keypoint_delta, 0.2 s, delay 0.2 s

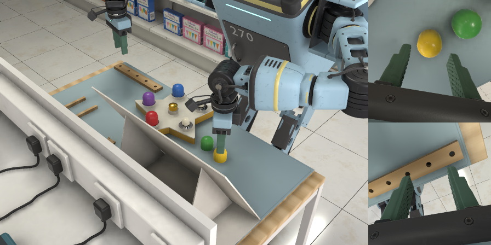R -232 689 1292, 0 100 -1, -52 1 85, 47. L 95 738 834, 0 100 0, 14 0 99, 50. Base. Camera 809, -1 62 78, 100 1 0

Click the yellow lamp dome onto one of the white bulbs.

R500500500 L500504500500500499500500499 B500500500
